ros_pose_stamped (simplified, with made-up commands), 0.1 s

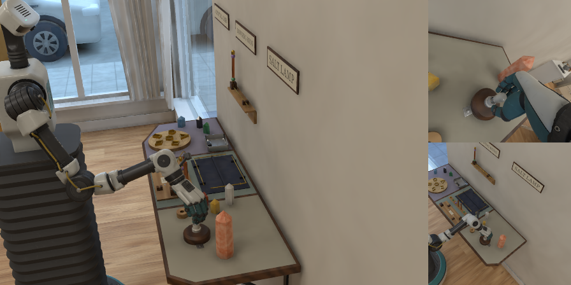R 524 -414 88, 0 0 -100, 69 -73 0, 32, tips 14 23 124, 21 70 126, 4 70 126, -13 71 122, -28 72 109. Base. Camera 330 -1784 1049, 17 88 -44, 98 -21 -4
pose: {position: {x: 0.5236, y: -0.4145, z: 0.0880}, orientation: {x: -0.929, y: -0.369, z: 0.002, w: 0.000}}
gripper: {position: 0.0315}
thumb: {thumb_x: 0.0145, thumb_y: 0.0234, thumb_z: 0.1240}
index: {index_x: 0.0213, index_y: 0.0698, index_z: 0.1255}
middle: {middle_x: 0.0042, middle_y: 0.0700, middle_z: 0.1255}
ring: {ring_x: -0.0126, ring_y: 0.0706, ring_z: 0.1219}
little: {little_x: -0.0276, little_y: 0.0719, little_z: 0.1090}
base: {forward: 0.0000, left: 0.0000, turn_left: 0.000}

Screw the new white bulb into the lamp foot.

pose: {position: {x: 0.5222, y: -0.4145, z: 0.0892}, orientation: {x: -0.810, y: -0.586, z: 0.002, w: 0.001}}
gripper: {position: 0.0317}
thumb: {thumb_x: 0.0144, thumb_y: 0.0232, thumb_z: 0.1240}
index: {index_x: 0.0213, index_y: 0.0697, index_z: 0.1256}
middle: {middle_x: 0.0044, middle_y: 0.0705, middle_z: 0.1255}
ring: {ring_x: -0.0126, ring_y: 0.0707, ring_z: 0.1219}
little: {little_x: -0.0275, little_y: 0.0715, little_z: 0.1089}
base: {forward: 0.0000, left: -0.0001, turn_left: 0.000}
